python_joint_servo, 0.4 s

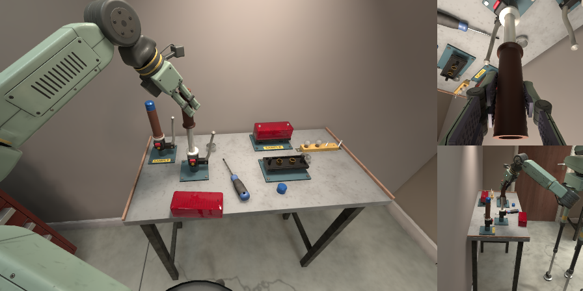R joints -61 107 60 101 61 82 9, 716 -61 1101, 28 -47 -84, 87 50 1, 31. Torso joints 606. Base. Camera 238 -23 1345, 74 -20 -65, -27 -96 0
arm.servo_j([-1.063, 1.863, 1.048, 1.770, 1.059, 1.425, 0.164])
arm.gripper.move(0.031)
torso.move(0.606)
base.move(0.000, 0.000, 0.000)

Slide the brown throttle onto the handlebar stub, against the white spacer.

arm.servo_j([-1.100, 1.781, 1.125, 1.887, 1.136, 1.337, 0.146])
arm.gripper.move(0.029)
